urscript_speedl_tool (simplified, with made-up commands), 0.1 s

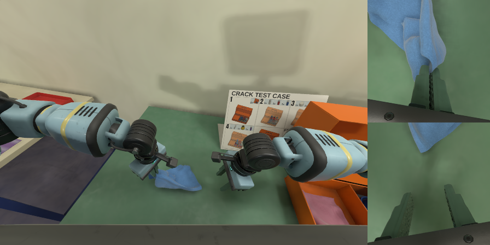R 142 472 177, -25 97 1, -6 -3 100, 44. L -110 454 201, 0 100 0, -57 0 -82, 2. Base. Head 0 44. Camera 549, 0 70 72, 100 0 0

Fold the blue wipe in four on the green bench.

right: speedl(in_tool([0.118, -0.007, 0.050, 0.00, -0.26, -0.05]), a=5)
right: rq_move(164)
left: speedl(in_tool([0.000, 0.000, 0.000, 0.00, 0.00, 0.00]), a=5)
left: rq_move(252)
set_base([0.000, 0.000, 0.00])
set_head([0.00, 0.00])
